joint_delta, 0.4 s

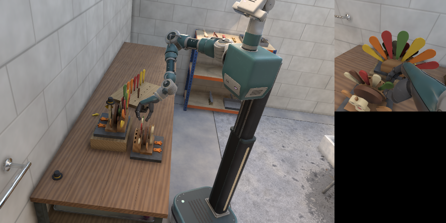R joints 72 67 -118 124 -3 -53 139, 462 -183 156, 25 40 -88, 89 -44 6, 22, tips 15 28 125, 24 65 126, 7 65 126, -10 40 66, -22 39 59. Torso joints 861. Base. Camera 859 897 960, -37 -75 -54, -92 36 13

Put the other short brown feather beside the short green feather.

R536581503548540524439504t500498500i500502500m499502500r500500500l501501499 B500500500
